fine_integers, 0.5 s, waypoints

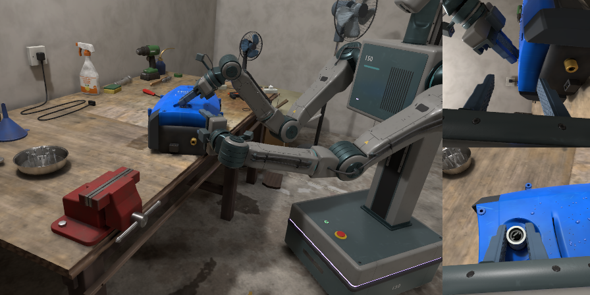R 785 -268 760, 69 -32 -65, -42 -91 0, 25. L 770 -95 742, 8 -100 4, 2 -4 -100, 60. Camera 1095 789 1087, -37 -83 -41, -92 38 8
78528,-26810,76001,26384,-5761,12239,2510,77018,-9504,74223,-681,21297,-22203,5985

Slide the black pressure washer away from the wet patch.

84700,-35574,76042,24026,-9699,11151,0,77038,-9484,74212,-671,21307,-22200,5985
